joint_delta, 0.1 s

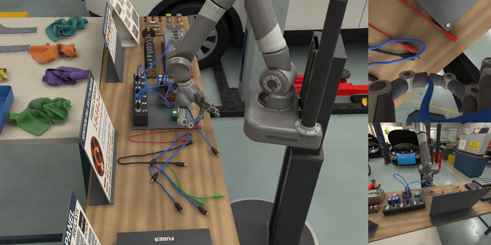R joints 21 20 28 134 -20 53 125, 357 44 81, -29 5 -95, -60 -79 14, 0, tips 0 -13 157, 30 105 172, 0 7 159, -30 95 176. Torso joints 812. Base. Camera 198 1501 1171, 11 -79 -60, -99 -17 3

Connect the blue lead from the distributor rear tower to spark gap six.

R500499500500501500500500t500512493i500505497m500480486r500503499 B500500500
